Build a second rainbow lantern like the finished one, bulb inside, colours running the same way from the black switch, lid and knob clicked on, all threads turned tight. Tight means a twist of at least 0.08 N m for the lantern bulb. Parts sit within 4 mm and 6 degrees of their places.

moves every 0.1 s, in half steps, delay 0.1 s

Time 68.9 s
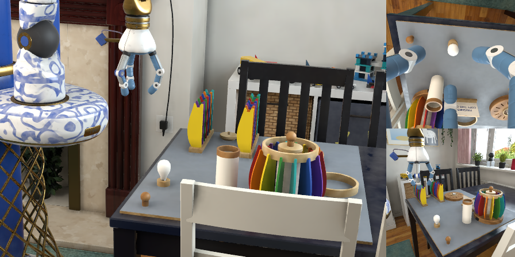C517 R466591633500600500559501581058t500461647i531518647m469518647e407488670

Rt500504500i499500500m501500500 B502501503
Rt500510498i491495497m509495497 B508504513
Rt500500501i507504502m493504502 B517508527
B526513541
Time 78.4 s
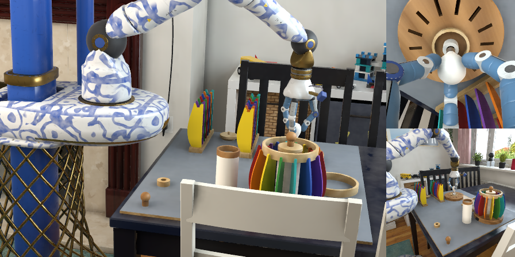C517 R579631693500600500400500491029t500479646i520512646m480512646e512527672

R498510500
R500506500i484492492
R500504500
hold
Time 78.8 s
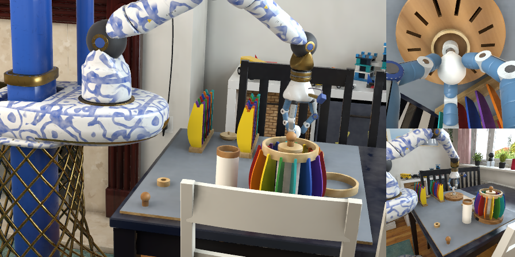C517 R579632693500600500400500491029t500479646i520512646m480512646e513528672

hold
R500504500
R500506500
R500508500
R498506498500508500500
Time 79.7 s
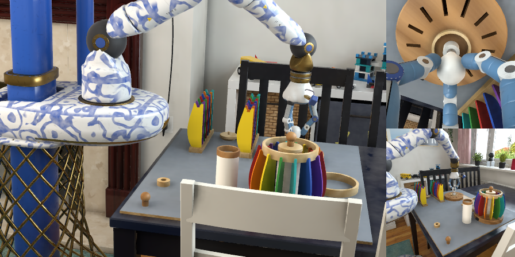C517 R579633693501600500405501530028t500479646i519512645m479511646e513527675

R498508498500612502500
R498508498500612502500
R498508498500610502500
R498508500500610502500
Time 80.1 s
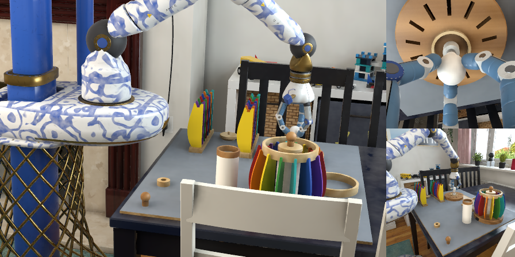C517 R579633693500600500456500590029t500479646i519512645m479512646e512526681

R498508500500610502500
R498508500500610502500
R498508500500612502500
R498508500502612502500e497498538
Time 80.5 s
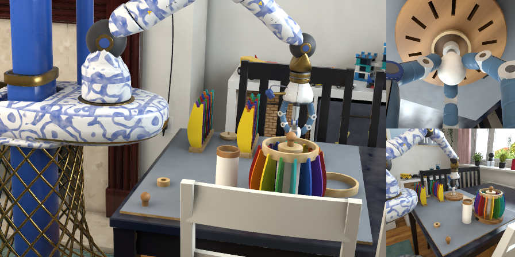C517 R579633693500600500533500594029t500479646i520512645m480512646e512525687

R498508500502612502500
R498508500500610502500
R498508502500612502500
R500508502500610502500
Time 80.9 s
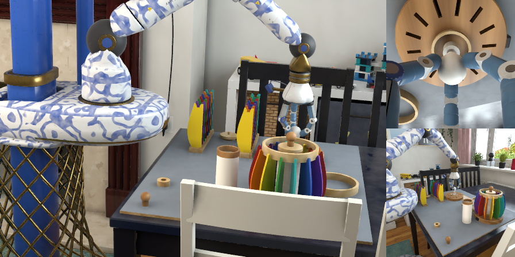C517 R578633693500600500591500542029t500479646i520512646m480512646e511525694

R500508500500610502500
R500508500500610502500
R500508500500612502500i484493493
R500510500502612500500
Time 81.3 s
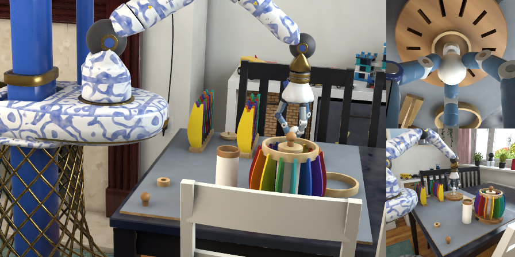C517 R578633694500600500593500464029t500479646i521511646m480512645e511527701

R500510500500610500500
R500510500500610502500
R502510498500610502500e499518535
R502510498502612502500e497518534
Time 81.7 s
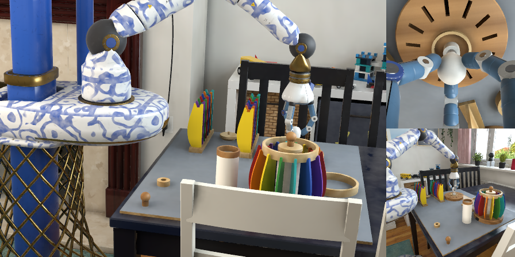C517 R579633694500600500539500408029t500479646i520511645m480512645e511529707

R500510498500612502500
R500510498500610502500
R500510498500610500500
R501510496500610500500
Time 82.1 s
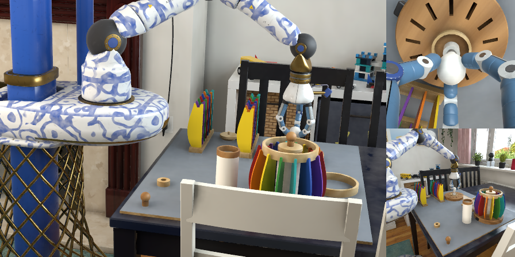C517 R579633694500600500461500408029t500479646i520511645m480512645e511532713

R501510496500610502500
R501510496500610502500
R499510496500612502500e499524526
R499510496500604502500e499524524
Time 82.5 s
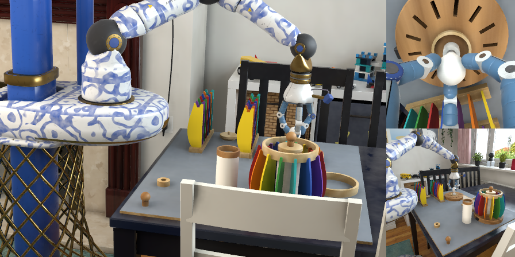C517 R579633693500600500407500463029t500479646i519512645m479511645e510536718

R498510498500566500500
R498510498500528500500
hold
Ri486493494m517492493
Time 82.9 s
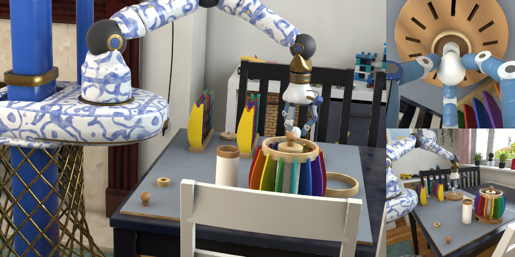C517 R579633693501600500400501503028t500479646i519512645m479511645e510539721

Rt500510496i490495496m513494495
Rt500503499i496498499m504498499
Rt500499500i501500500m499500500
Rt500499500i501501500m499500500
Rt500498500i502501500m499501500
Rt500498500i502501500m499501500
R500502500500492500500t500496500i503502500m497502500
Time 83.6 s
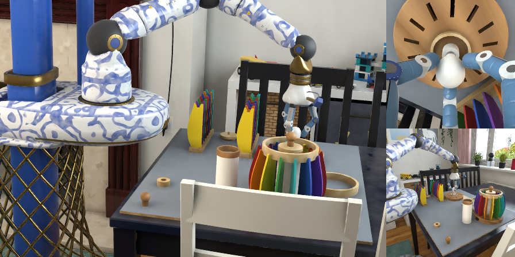C517 R579634693500600500400500503033t500477646i520513645m477512646e510539721

R500502502500454500500i502501500
R500500502500414500500t500496500i502501500m499501500
R498500502500394498500i502501501
R500500500500392498500t500498500i502501501m500501500
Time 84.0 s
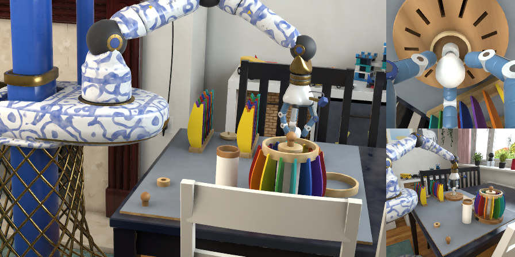C517 R579634693500600500404500471040t500472646i523514645m474514646e510537719

R500500500500390498500i502501501
R500502500500390500500e500484480
R500502500500390500500
R500502500500390498500i501500500
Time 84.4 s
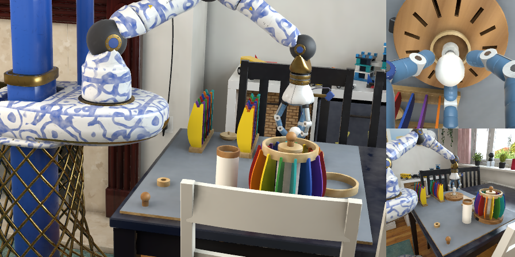C517 R579634693500600500454500411043t500470646i525515646m474515646e511533714

R500502500500390498500
R498500500500390498500
R500502500500390500500
R500502498500390500500
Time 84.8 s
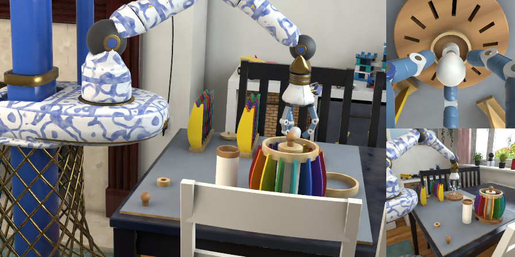C517 R579634694500600500532500405043t500470646i526515646m474515646e511530709

R500502500500390498500
R500500500500390498500
R500500500500390498500e499490475
R500502500500390500500
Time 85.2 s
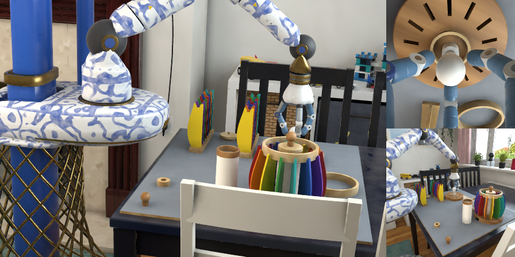C517 R579634693501600500591500458043t500470646i526515646m474515646e511527702

R500502500500390500500
R500502498500390498500
R500502500500392498500
R500502500498392500500
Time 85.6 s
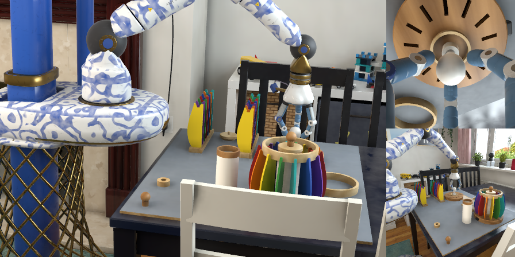C517 R579634693500600500593500537043t500470646i526515646m474515646e512526696

R500502500498390500500
R498502500500390500500
R498500500500392498500
R500500500500390498500
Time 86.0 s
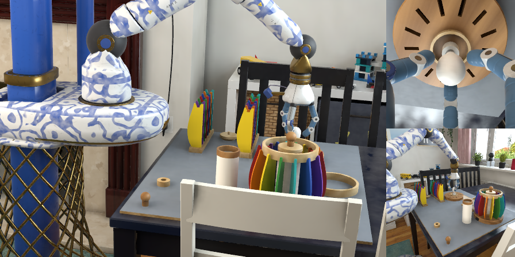C517 R579634693500600500528500596043t500470646i526515646m474515646e512526687

R500502500500390500500
R500504500500392500500
R500502500500392498500e499500473
R500502500500390498500
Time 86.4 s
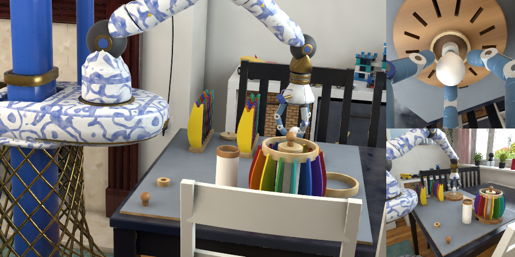C517 R579634693500600500459500591043t500470646i526515646m474515646e513526682

R500502500500390498500
R500502498500390498500
R498500498500390500500
R498502500500398500500
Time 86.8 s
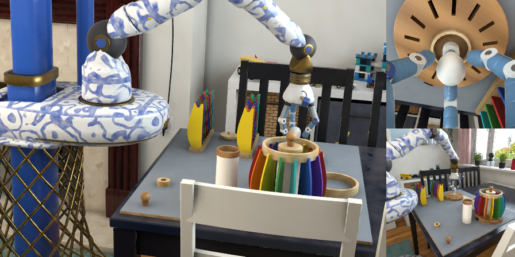C517 R579634693500600500406500534043t500470646i526515646m474515646e513528676

R500502500500434498500
hold
hold
hold
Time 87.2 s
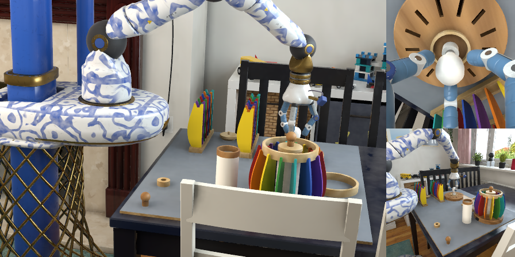C517 R579634693500600500401500485043t500470646i526515646m474515646e513529672

Rt500503500i498499500m502499500
Rt500505500i496498500m503498500
Rm503498500
Rt500505500i496498500m503498500
Rt500505500i496498500m503498500
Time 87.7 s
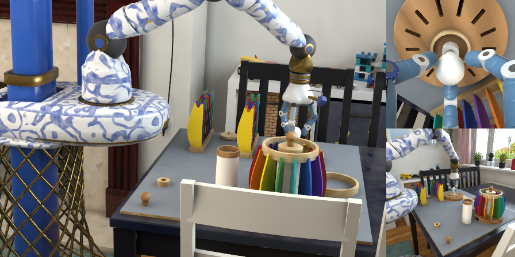C517 R579634693500600500401500486036t500475647i523513646m477513646e513529672

Rt500499500i496497500m503498500
Rt500499500i496497500m499500500
R500502500500506500500t500504499i497498499m503498499
R500504500500544502500t500511496i492496496m509495496
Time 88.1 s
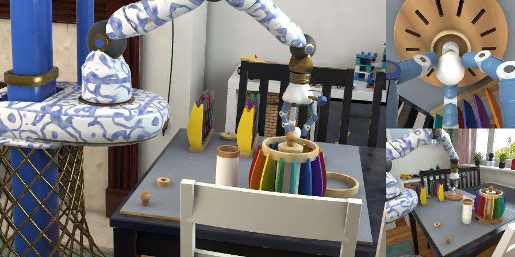C517 R579634693500600500401500486033t500475647i520511647m478512647e513529672

R500504502500586502500t500512496i489494495m512493495
R500502502500606502500t500511496i489494495m512493495
R500502500500610500500t500512495i487493493m513492494
R500502500500610500500t500513494i485493492m514491493
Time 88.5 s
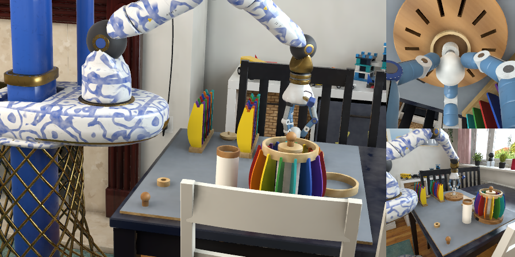C517 R579634693500600500407500536029t500477647i520511646m480512646e513528676

R500502500500610502500t500513494i484492492m514489493
R500502500500610502500
R500502502500610500500t500513495
R500502500500610500500
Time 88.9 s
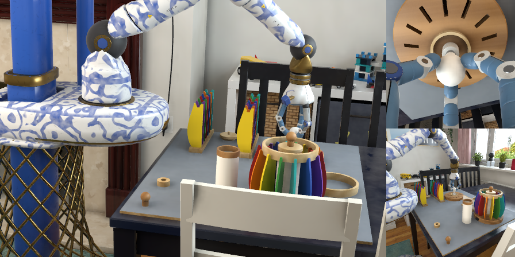C517 R579634693500600500462500592029t500478646i519511646m480512646e513526682

R500502500502610502500
R500504500502610502500
R500504500500610502500
R502504500500610502500
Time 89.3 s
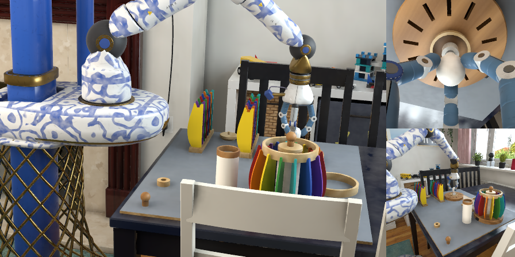C517 R579634693500600500540499592029t500478646i519511646m480512646e512526688

R502504500500610502500
R500504498500610500500
R500504498500608500500
R500504498502608500500e497504536
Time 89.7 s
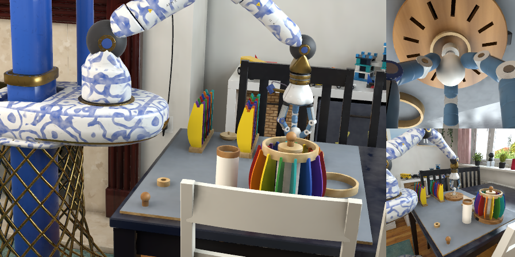C517 R579634694500600500594500534029t500478646i519511646m480512646e512526695

R500504498502610502500
R500504498500610502500i483493492m513488493
R500504498500610502500
R500504498500610500500
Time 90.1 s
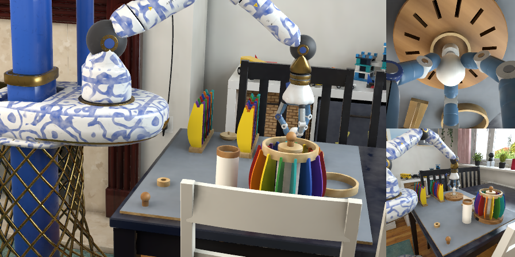C517 R579634694500600500590500456029t500478646i519511646m480512646e511528702

R498504498500610500500
R498504498500610502500
R498506498500610502500
R498506498500610500500
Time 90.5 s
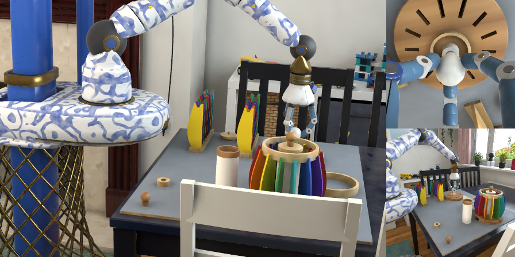C517 R579634694500600500530500405029t500478647i519511646m479511646e511530708

R498506500500610500500
R498506500500610502500
R498506500500610502500e498518532
R498506500500610502500
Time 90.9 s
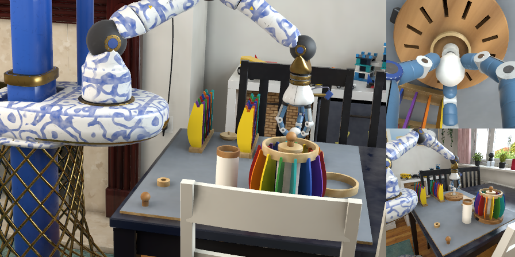C517 R579634693500600500452500412029t500478647i518511646m479511646e511533713

R498506500500610502500
R498506500500608502500i485492492m515490492
R498506500500602502500
R498506502500566500500
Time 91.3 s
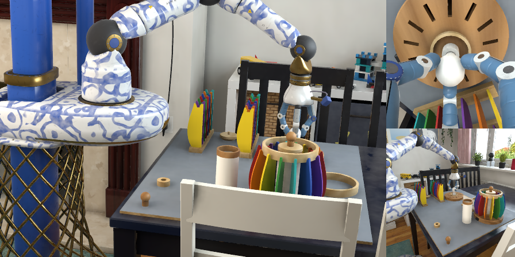C517 R579634693500600500404500474029t500478647i518511646m479511646e510537719

R498506502500524500500
hold
hold
Rt500507498i492496497m508495497
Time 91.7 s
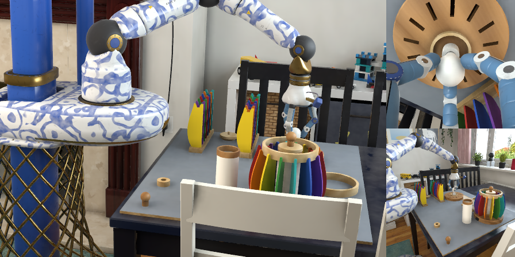C517 R579634693501600500400501503029t500477647i519511646m479512646e510538720

Rt500499500i499500500m501500500
Ri501500500m499500500
Rt500499500i501501500m499501500
Rt500498500i501501500m498501500
R500502500500492500500t500498500i502501500m498501500
R500502500500456500500t500494499i505503500m496502500
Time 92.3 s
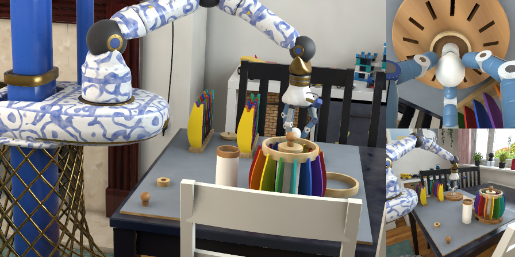C517 R579635693500600500400500502034t500475647i521512646m477513646e510538721

R500502500500414500500t500496499m498502500e501486486
R500502500500394500500t500497500
R500502500500390498500m499501500
R500500498500390498500
